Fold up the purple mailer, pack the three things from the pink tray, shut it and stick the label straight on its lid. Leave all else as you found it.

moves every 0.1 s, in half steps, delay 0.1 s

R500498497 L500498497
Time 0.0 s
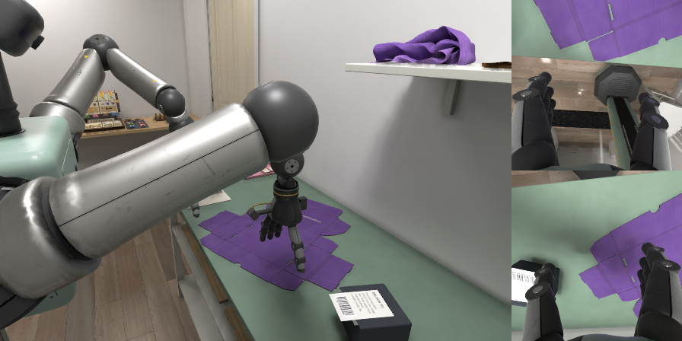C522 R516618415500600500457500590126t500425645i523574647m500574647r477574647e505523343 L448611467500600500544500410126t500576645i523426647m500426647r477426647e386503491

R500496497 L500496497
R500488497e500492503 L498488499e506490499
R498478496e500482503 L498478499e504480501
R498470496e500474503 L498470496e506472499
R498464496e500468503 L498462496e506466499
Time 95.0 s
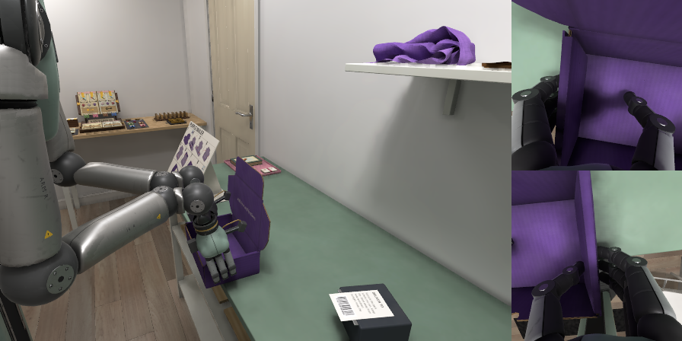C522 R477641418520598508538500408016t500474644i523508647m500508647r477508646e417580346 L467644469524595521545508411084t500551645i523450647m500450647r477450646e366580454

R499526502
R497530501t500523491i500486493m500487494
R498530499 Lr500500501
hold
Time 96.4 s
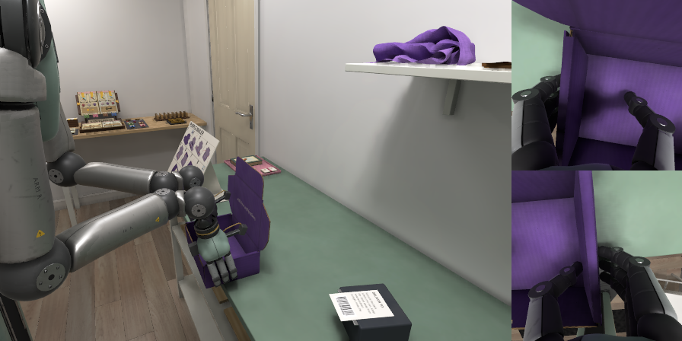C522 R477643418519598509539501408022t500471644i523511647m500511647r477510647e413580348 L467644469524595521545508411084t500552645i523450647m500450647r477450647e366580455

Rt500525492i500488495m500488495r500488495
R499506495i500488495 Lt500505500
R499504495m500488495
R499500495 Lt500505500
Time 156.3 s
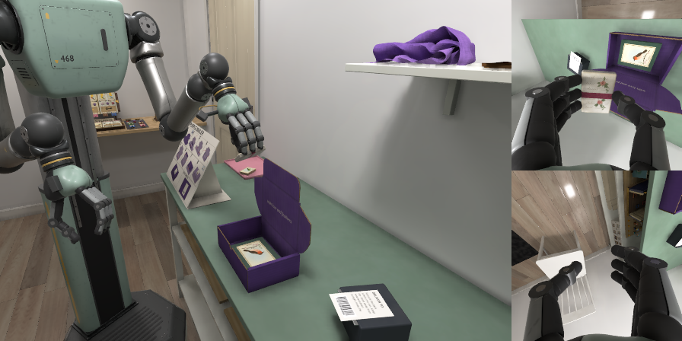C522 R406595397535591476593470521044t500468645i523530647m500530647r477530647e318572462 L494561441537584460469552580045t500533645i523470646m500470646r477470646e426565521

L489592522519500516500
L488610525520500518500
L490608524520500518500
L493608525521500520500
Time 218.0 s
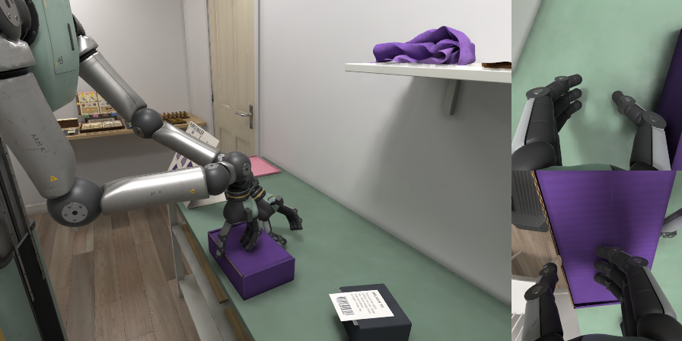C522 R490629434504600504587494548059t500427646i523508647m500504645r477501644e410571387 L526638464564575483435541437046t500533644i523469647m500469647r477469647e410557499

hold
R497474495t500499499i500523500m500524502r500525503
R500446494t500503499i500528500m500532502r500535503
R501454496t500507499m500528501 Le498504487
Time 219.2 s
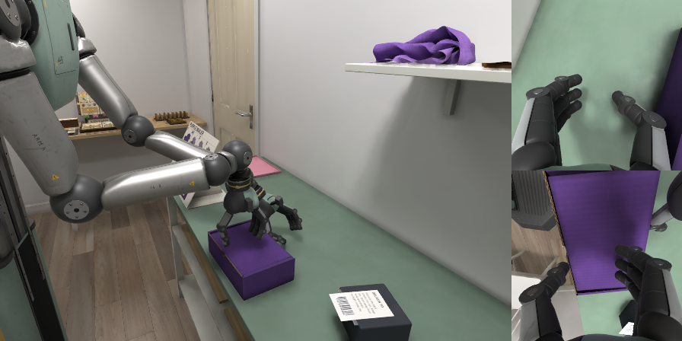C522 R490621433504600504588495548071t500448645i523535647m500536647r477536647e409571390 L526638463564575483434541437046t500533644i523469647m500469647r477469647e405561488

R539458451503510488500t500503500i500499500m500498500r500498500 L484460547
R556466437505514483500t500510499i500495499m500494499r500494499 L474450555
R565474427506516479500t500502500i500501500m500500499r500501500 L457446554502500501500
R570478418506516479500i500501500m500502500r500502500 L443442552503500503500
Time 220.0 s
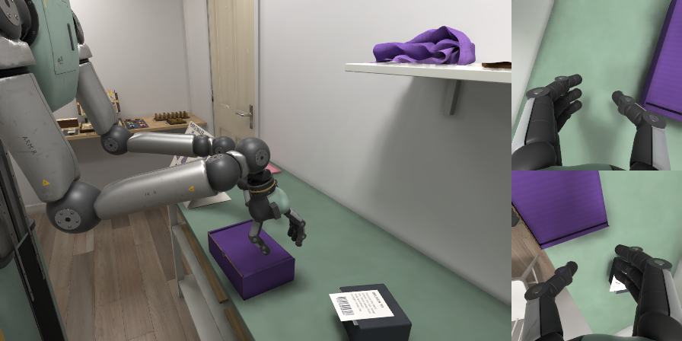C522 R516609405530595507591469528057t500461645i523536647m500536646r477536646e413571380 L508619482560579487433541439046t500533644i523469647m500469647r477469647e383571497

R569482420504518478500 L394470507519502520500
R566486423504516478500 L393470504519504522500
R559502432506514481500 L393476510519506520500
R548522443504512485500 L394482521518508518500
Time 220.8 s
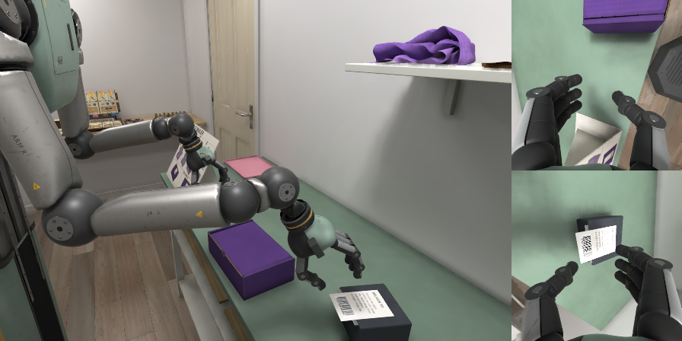C522 R540610378552585505585447508056t500462645i523536647m500536647r477536646e420569367 L462610491538593504417536458046t500533644i523469647m500469647r477469647e353574494

L400506556511522514500
L401508554511522514500
L428504541507514510500
Re503498490 L468502518503506505500
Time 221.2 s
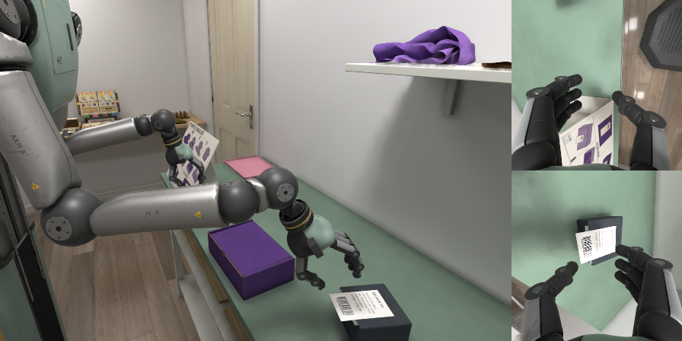C522 R539610378553585505584447508056t500462645i523536647m500536647r477536646e420569367 L440611504529595506408530475046t500533644i523469647m500469647r477469647e340571476

hold
hold
hold
hold
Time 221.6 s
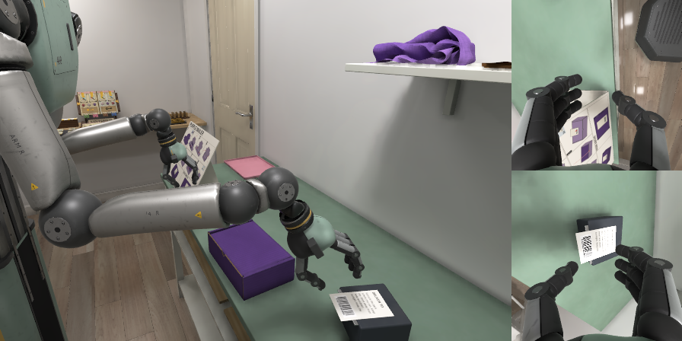C522 R539610378553585505584447508056t500462645i523536647m500536647r477536646e420569366 L437611506527596506407528478046t500533644i523469647m500469647r477469647e340570472

hold
R498498499 L496498501
hold
L498500501
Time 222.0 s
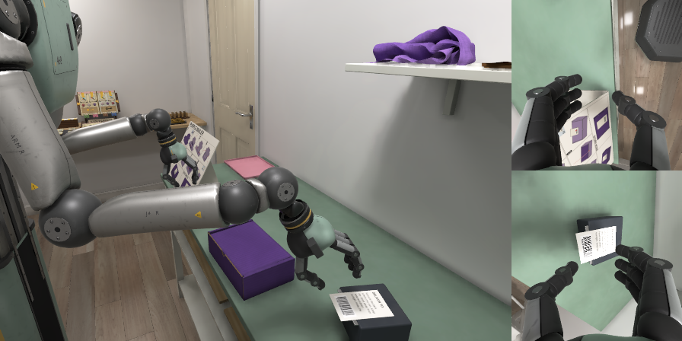C522 R539610378553585505584447508056t500462645i523536647m500536647r477536646e420569366 L436611506527596506407528478046t500533644i523469647m500469647r477469647e340570472

hold
hold
R504522501
R512546501
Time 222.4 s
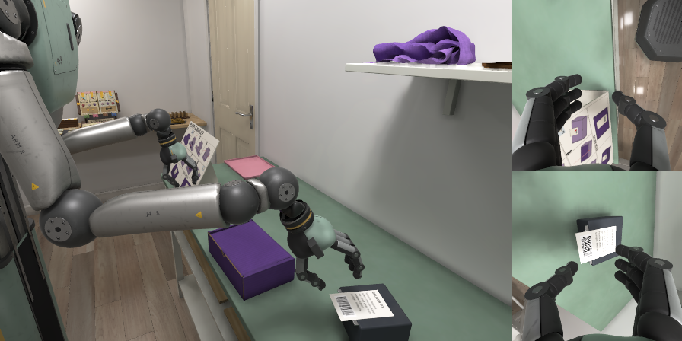C522 R540610378553585505584447508056t500462645i523536647m500536647r477536646e420569366 L436611506527596506407528478046t500533644i523469647m500469647r477469647e340570472

R517552499
R515548498
R511540499
R506534502
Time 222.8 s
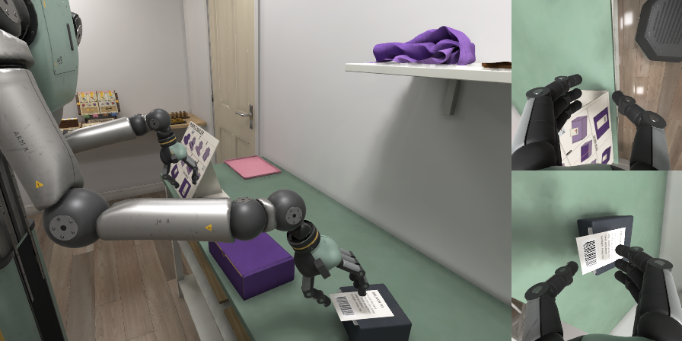C522 R543622378553585505585447508056t500462645i523536647m500536647r477536646e423567364 L436611506527596506407528478046t500533644i523469647m500469647r477469647e340570472

R501526502
R502522501
R500512500
hold
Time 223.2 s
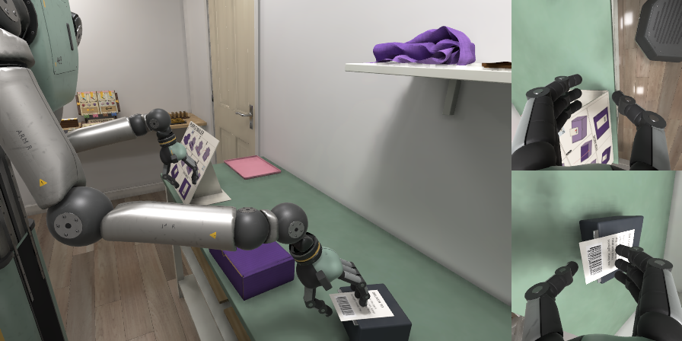C522 R544628379553585505584447508056t500462645i523536647m500536647r477536646e425567364 L436611506527596506407528478046t500533644i523469647m500469647r477469647e340570472

hold
hold
R504498501t500504500i500496500m500497500r500497500
R510500503t500505500i500495500m500495500r500495500
R508500502t500505500i500495500m500495500
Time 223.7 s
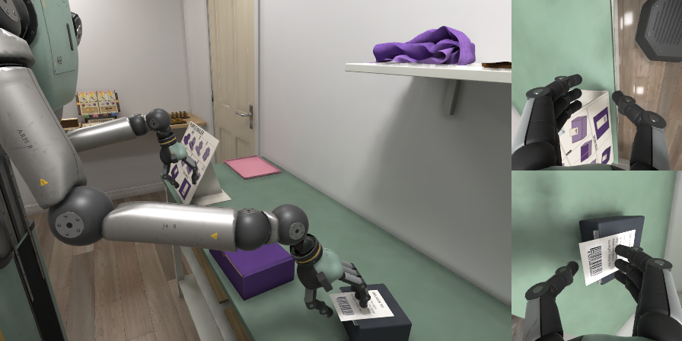C522 R545629379553585505584447508055t500462645i523536647m500535647r477535647e426566364 L436611506527596506407528478046t500533644i523469647m500469647r477469647e340570472

R504500501t500505500i500495500m500495500r500495500
R502496501t500505500i500495500m500495500r500495500
R500494500t500505500i500495500m500495500r500495500
R498494499t500505500i500495500m500495500r500495500
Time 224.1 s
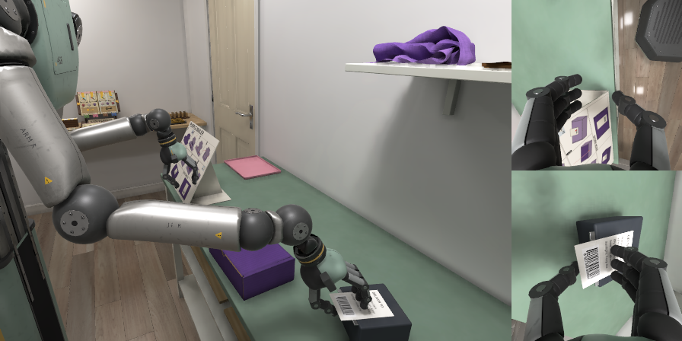C522 R547629379553585505584447508042t500469645i523529647m500529647r477529647e427566365 L436611506527596506407528478046t500533644i523469647m500469647r477469647e340570472

Rt500505500i500495500m500495500r500495500
R496496501t500506500i500495500m500495500r500495500
R496494501t500506500i500495500m500495500r500495500
R494492500t500505500i500495500m500495500r500495500
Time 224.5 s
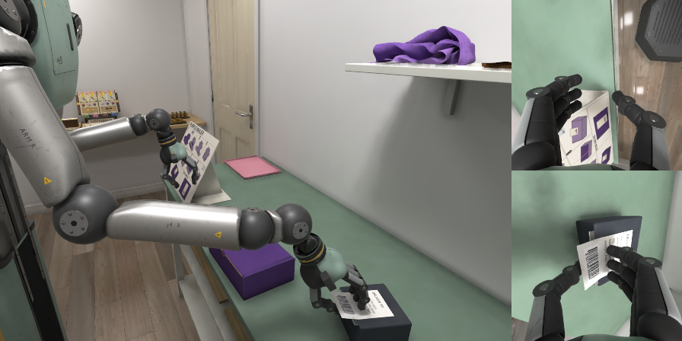C522 R546628379553585505584447508030t500474645i523523647m500523647r477523647e427566364 L436611506527596506407528478046t500533644i523469647m500469647r477469647e340570472

R492492500t500505500i500495500m500495500r500495500
R491494502t500505500i500495500m500495500r500495500
R494494500t500505500i500495500m500495500r500495500
R496494501t500505500i500495500m500495500r500495500
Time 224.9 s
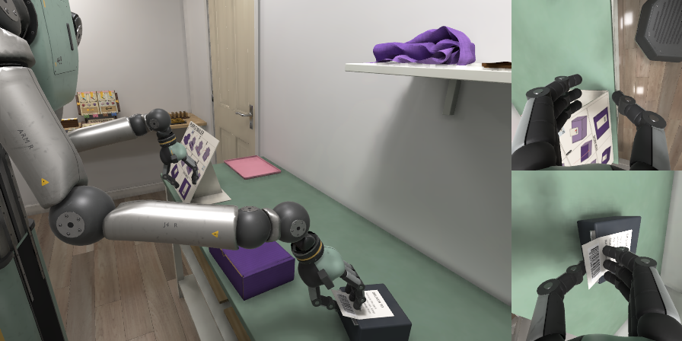C522 R545627379553585505584447508019t500480645i523517647m500517647r477517647e426566364 L436611506527596506407528478046t500533644i523469647m500469647r477469647e340570472

Rt500505500i500495500m500495500r500495500
R498496501t500505500i500495500m500495500r500495500
Rt500505500i500495500m500495500r500495500
R498494499t500505500i500495500m500495500r500495500
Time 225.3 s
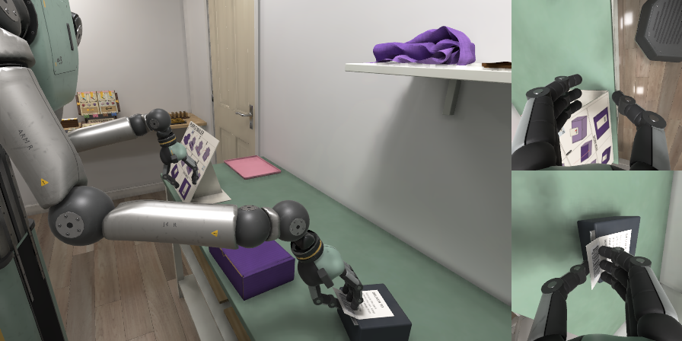C522 R545627379553585505584447508009t500485645i523512647m500512647r477512647e426566364 L436611506527596506407528478046t500533644i523469647m500469647r477469647e340570472

R498494499t500505500i500494500m500495500r500495500
R502486501t500505500m500495500r500495500
R506476502i500499500m500499500r500499500
R510468503t500505498i500498499m500498499r500498499
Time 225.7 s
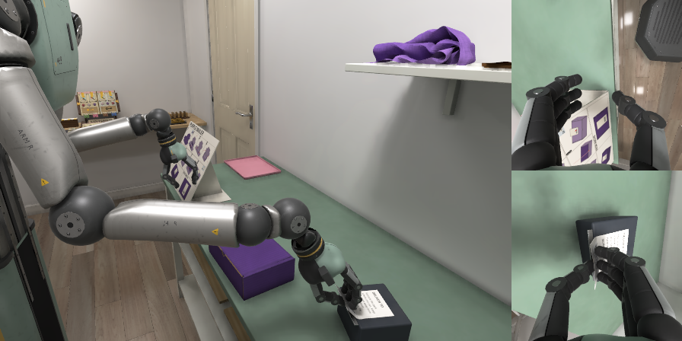C522 R546625379553585505584447508000t500490645i523506647m500507647r477506647e426566364 L436611506527596506407528478046t500533644i523469647m500469647r477469647e340570472

R512462503t500508495i500496497m500495497r500497498
R514454502t500511494i500494497m500492496r500495497
R516450503
R516444503501500498500i500496499m500491496r500496499
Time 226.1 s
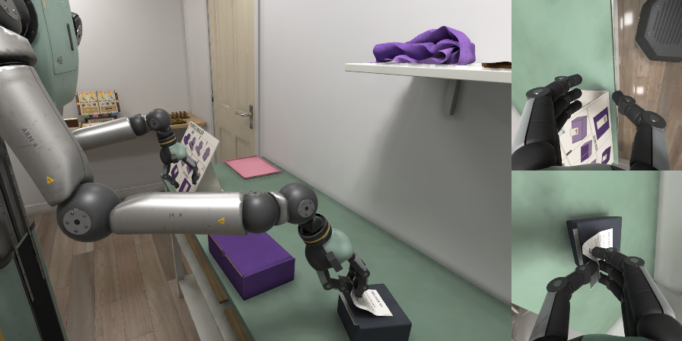C522 R549618379553585505584447508000t500494644i523502645m500507647r477503645e429565365 L436611506527596506407528478046t500533644i523469647m500469647r477469647e340570472

R513436504499498496500m500490496
R506428502500500492500
R499418502501500488500t500508497
R485408500503500484500
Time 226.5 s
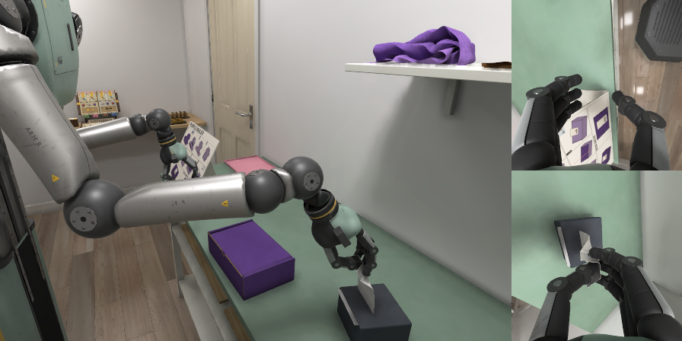C522 R552602379557582506582443508000t500494643i523499644m500507647r477499644e431565367 L436611506527596506407528478046t500533644i523469647m500469647r477469647e340570472

R475408499503500484500
R481440501501500490500m500488496
R494480500499500496500
R500498500
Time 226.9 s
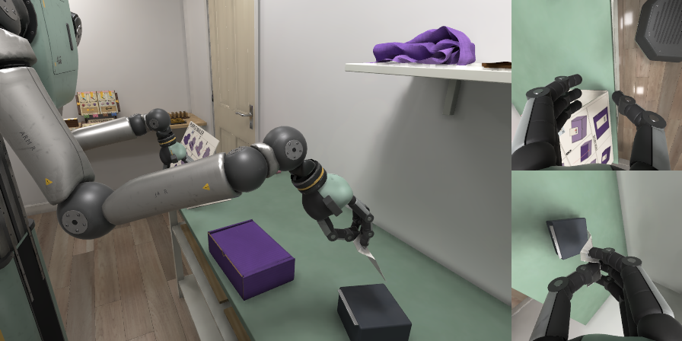C522 R549587379564577506576436508000t500494644i523499644m500508647r477499644e427567369 L436611506527596506407528478046t500533644i523469647m500469647r477469647e340570472

hold
R498498499
hold
R481498524499496502500
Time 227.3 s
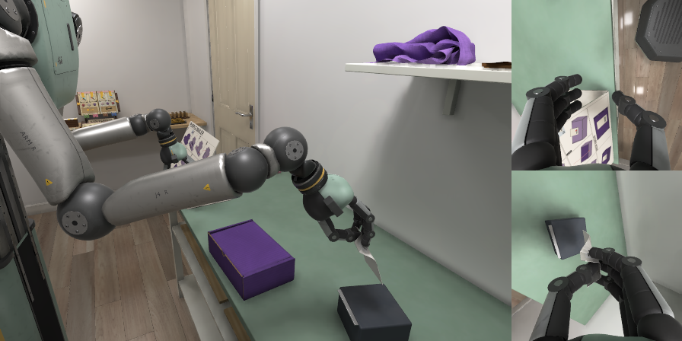C522 R549587379564576506576436508000t500494644i523499644m500507648r477499644e426567369 L436611506527596506407528478046t500533644i523469647m500469647r477469647e340570472

R455502562499490504500i500499500m500488494r500499500
R439504588498484506500
R433504595498482508500
R433504595498482508500
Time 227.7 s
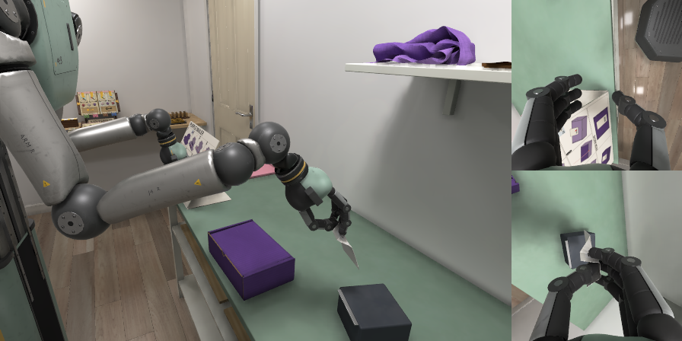C522 R539588393561579511577438515000t500494644i523498644m500507647r477499644e422569373 L436611506527596506407528478046t500533644i523469647m500469647r477469647e340570472

R433506595498484508500
R433504593498484508500
R435504594498482508500
R433506593498482508500
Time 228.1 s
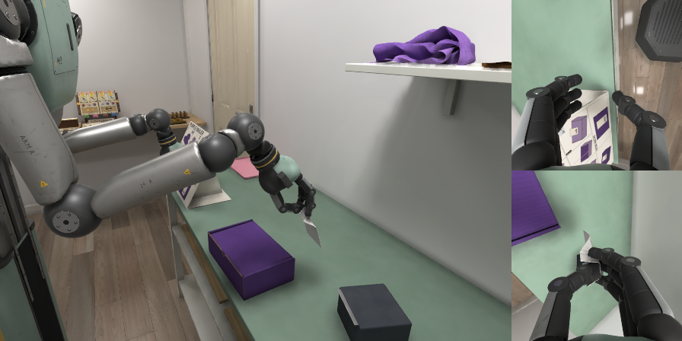C522 R525589414554582517578443526000t500494644i523498644m500507647r477498644e415571377 L436611506527596506407528478046t500533644i523469647m500469647r477469647e340570472

R433506593498482508500
R436506590498484506500
R439510582500484506500
R448520564501488504500m500487494
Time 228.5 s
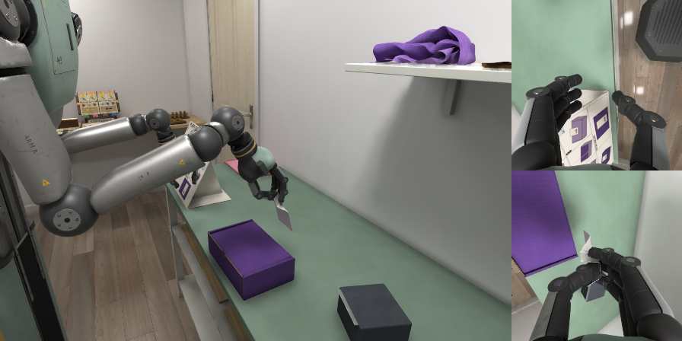C522 R511591434548585522576447537000t500494644i523498644m500507647r477498644e411572379 L436611507527596506407528478046t500533644i523469647m500469647r477469647e340570472

R456532545502490501500
R467542522503494497500
R474552503504496493500
R483544495504498493500
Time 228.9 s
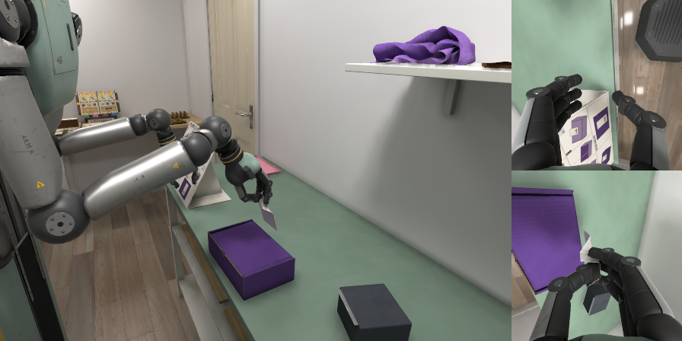C522 R502598443547584525574446541000t500494644i523498644m500507647r477498644e409572374 L436611507527596506407528478046t500533644i523469647m500469647r477469647e340570472

R491520495
hold
hold
hold
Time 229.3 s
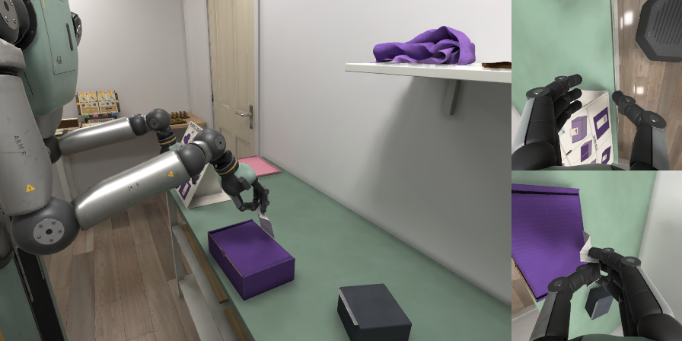C522 R501603442549583527572444541000t500494644i523498644m500507647r477498644e409572366 L436611506527596506407528478046t500533644i523469647m500469647r477469647e340570472

R493510496
R488520492
R486522492502500499500
R484518491503500497500
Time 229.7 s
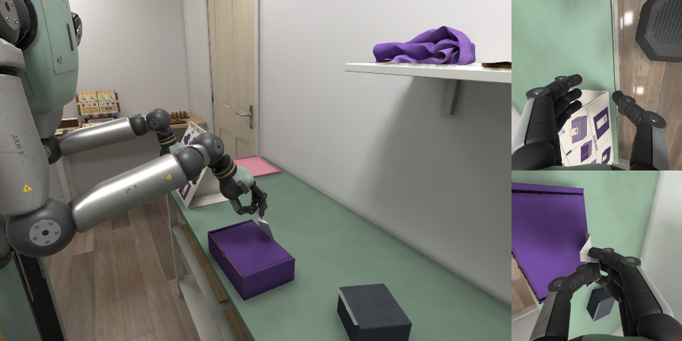C522 R500606441549583527572444541000t500494644i523498644m500507647r477498644e408572364 L436611507527596506407528478046t500533644i523469647m500469647r477469647e340570472

R479518488504500495500m500486494e500490450
R473518486504500493500e498486443
R470520483504500493500t500507497m500486493
R467524484505500491500
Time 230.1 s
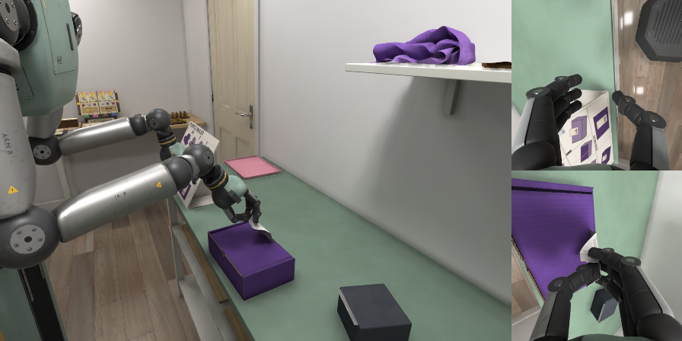C522 R495610439553580529570440539000t500494644i523498644m500507647r477498644e407570354 L436611507527596506407528478046t500533644i523469647m500469647r477469647e340570472

R471526485505500491500m500486493
R473528486505500491500
R475530486507500492500
R477530487505500491500
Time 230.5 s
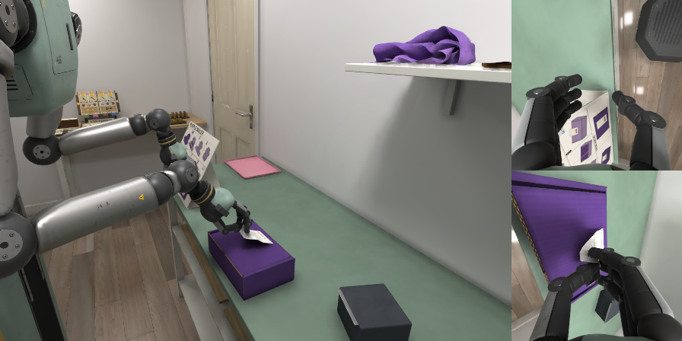C522 R490615436557576532566435537000t500494644i523498644m500507647r477498644e405567343 L436611506527596506407528478046t500533644i523469647m500469647r477469647e340570472

R480530490505500491500
R485526494504500493500
R490514497
hold
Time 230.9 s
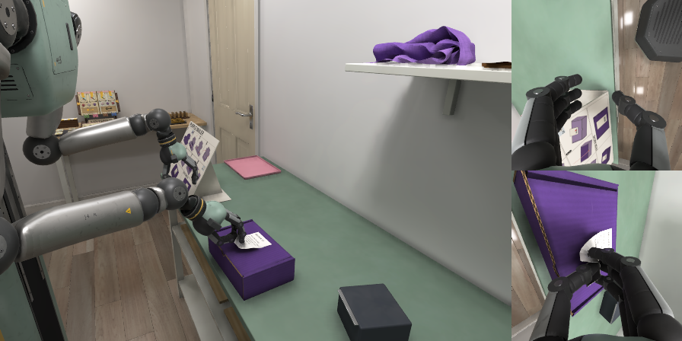C522 R486622433562571534562429535000t500494644i523498644m500507647r477498644e401565339 L436611506527596506407528478046t500533644i523469647m500469647r477469647e340570472

R498500501
hold
R499496502499500502500t500506498m500489495
R503492503493500510500t500502499m500496498
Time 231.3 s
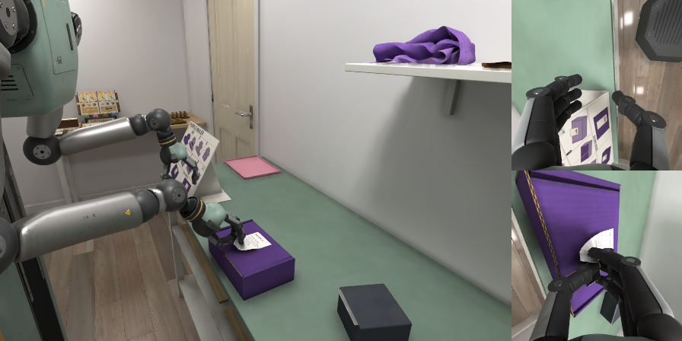C522 R486623433562571534562429535000t500494644i523498644m500507647r477498644e401565339 L436611506527596506407528478046t500533644i523469647m500469647r477469647e340570472

R507488506488500521500t500499500m500501500
R510488507483500528500i500501500r500501500
R510492507480500532500t500499500i500502500m500501500r500502500
R511498505480500532500t500499500
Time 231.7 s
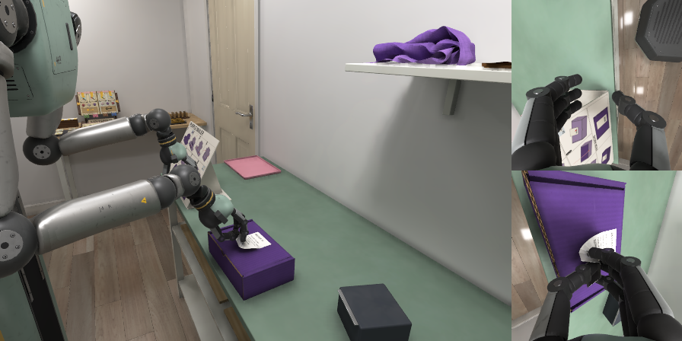C522 R487621434548583527572445541000t500493644i523498644m500508647r477499644e404567345 L436611506527596506407528478046t500533644i523469647m500469647r477469647e340570473

R512500503482500532500t500496499i500504500m500503499r500504500
R512502503480502534500t500492500i500510501m500506499r500510501
R511504505480500534500t500486500i500515502m500508500r500514502
R513506506479500536500t500483500i500516502m500510500r500516502
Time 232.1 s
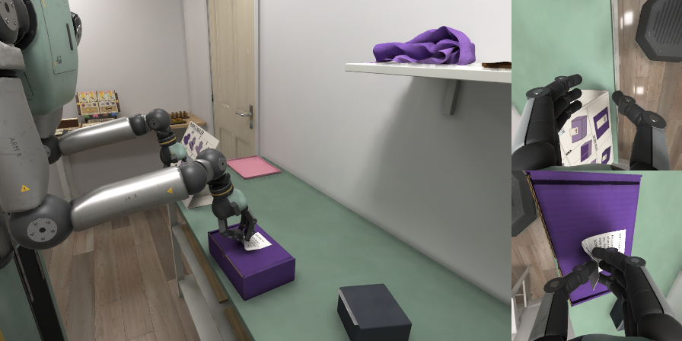C522 R489622435529594516583467546004t500490644i523503644m500511647r477503644e403573371 L436611507527596506407528478046t500533644i523469647m500469647r477469647e340570473

R511508505479500536500t500480500i500515502m500511500r500515502
R511508505480500534500t500480499i500514501m500511500r500514501
R510510503480502532500t500480498i500513500m500511500r500513500
R510512503479502529500t500481498i500513500m500511500r500512500
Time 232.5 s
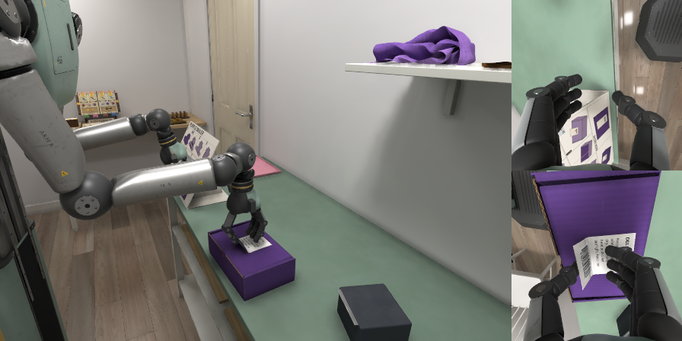C522 R491624437499600499587501549040t500467644i523523646m500525647r477523647e414570391 L436611507527596506407528478046t500533644i523469647m500469647r477469647e340570473

R507512504481500524500t500482498i500512500m500512500r500512500
R502508501487500517500t500483498i500512500m500512500r500512500
R497506497493502508500t500485498i500514500m500514500r500512500
R493508496498502499500t500486499i500519501m500519500r500513500
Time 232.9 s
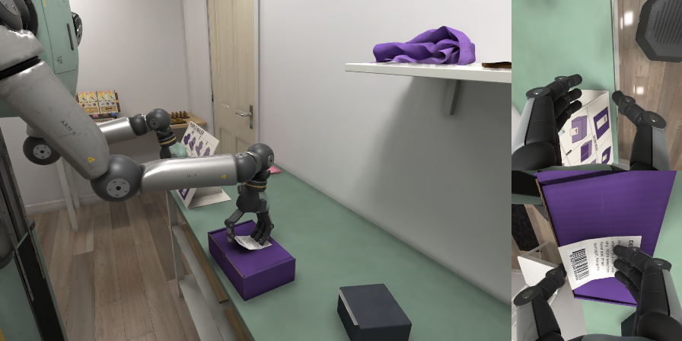C522 R492626437483598487585521548070t500447642i523534646m500535646r477537646e426564398 L436611507527596506407528478046t500533644i523469647m500469647r477469647e339570472

R489510495504500495500t500495502i500523500m500523500r500517500
R488510492506500493500t500500503i500528499m500526498r500520499
R490512493506500495500t500500503i500531497m500529497r500522498
R490512493503500497500t500499502i500528496m500526496r500519497
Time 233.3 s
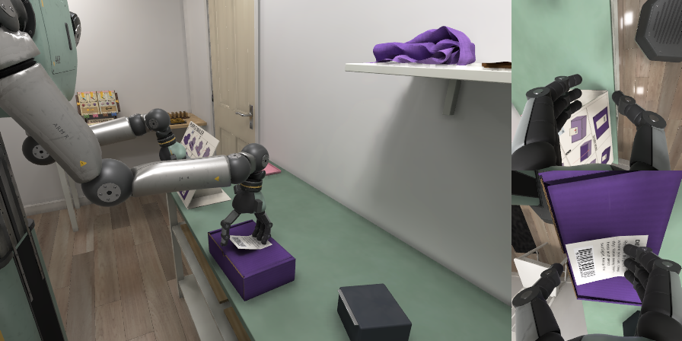C522 R490626436487599491586516548097t500439643i523550646m500554646r477555646e423566397 L436611506527596506407528478046t500533644i523469647m500469647r477469647e340570473

R490512493501500496500t500499501i500524496m500519496r500513498
R489512495501500496500i500520496m500505499r500498501
R488512492503502497500i500512498m500490503r500492502
R488508492501502496500i500504499m500486503r500490502
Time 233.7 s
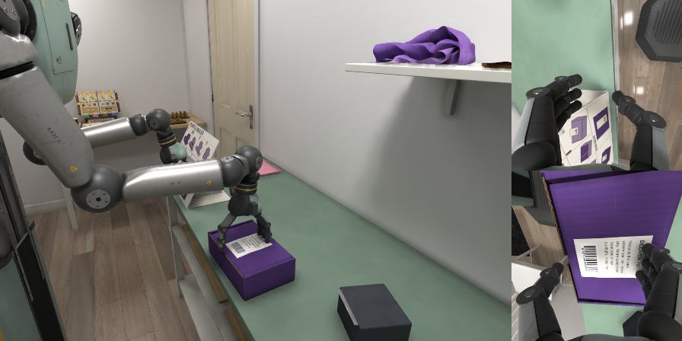C522 R489627435491599494586511549119t500438645i523572643m500575643r477570645e418568394 L436611507527596506407528478046t500533644i523469647m500469647r477469647e340570472

R488506492501500498500i500488504m500488503r500488503
Ri500484504m500489502r500489502
R493506496i500486503m500491502r500490502
Ri500491502m500492502
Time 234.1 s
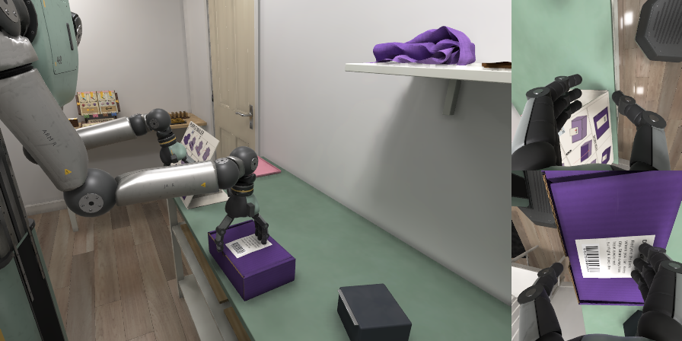C522 R488627435494600496587507549108t500438645i523569645m500564645r477563646e415569393 L436611507527596506407528478046t500533644i523469647m500469647r477469647e340570472

Ri500492501m500493501r500494501
R497506495t500501500i500492501m500494501r500495501
R508504494500500500500i500492501m500494501
R521502494501498496500r500497501
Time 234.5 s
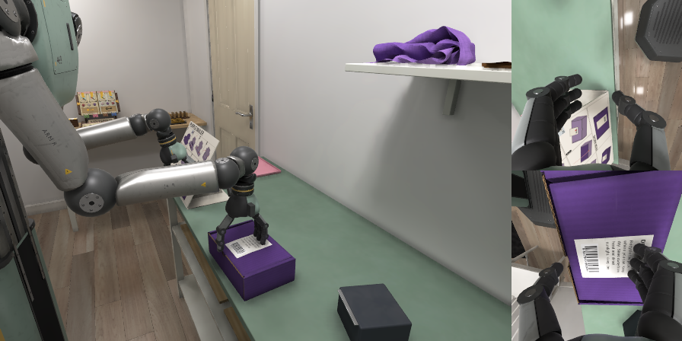C522 R488627435495600496587507549102t500438645i523560646m500558646r477557647e415569393 L436611507527596506407528478046t500533644i523469647m500469647r477469647e340570472

R523506492i500497501m500499501r500500501
R518508495m500501501r500502500
R502508492i500501501m500503501r500503500
R486510485i500503500m500505500r500504499
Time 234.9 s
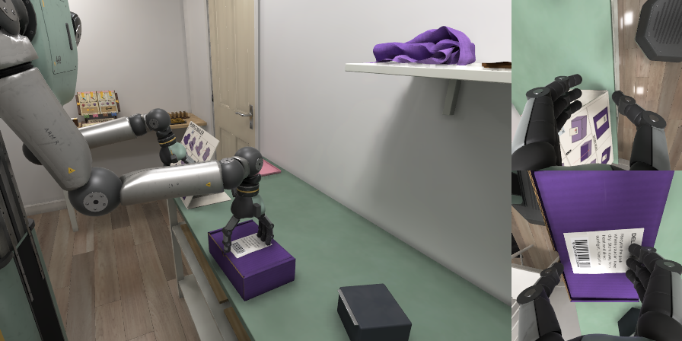C522 R493627434497600497586504550097t500438645i523555647m500553647r477555648e418568392 L436611507527596506407528478046t500533644i523469647m500469647r477469647e340570472

R466510475i500503500m500505500r500504499
R449510466i500501500m500503500
R436508463
R434506462m500497500
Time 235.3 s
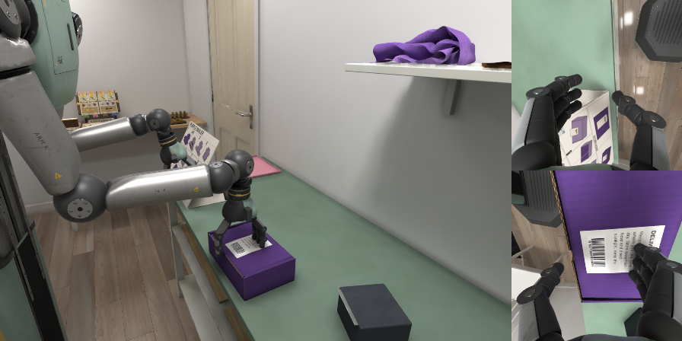C522 R487628431497600498587503550106t500439645i523562646m500563647r477559647e411571390 L436611507527596506407528478046t500533644i523469647m500469647r477469647e340570472

R437506465i500496501m500496500
R443506467m500496500
R457506475i500495501m500497500e462504493
R472502483
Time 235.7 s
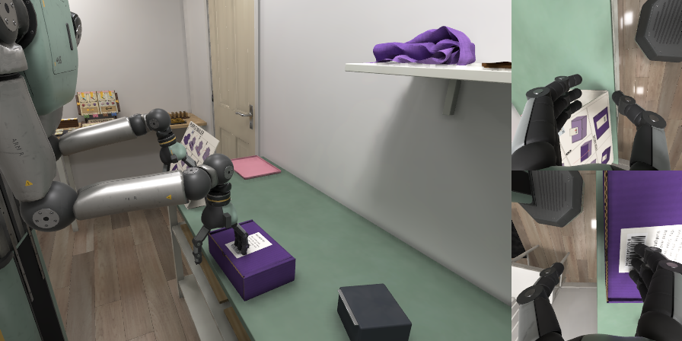C522 R474628423497600497587504550104t500439645i523563646m500561646r477560647e398573386 L436611507527596506407528478046t500533644i523469647m500469647r477469647e340570472

R488494497i500494501
R507484512i500494501
R537480536i500498500m500501500
R563486554i500501500
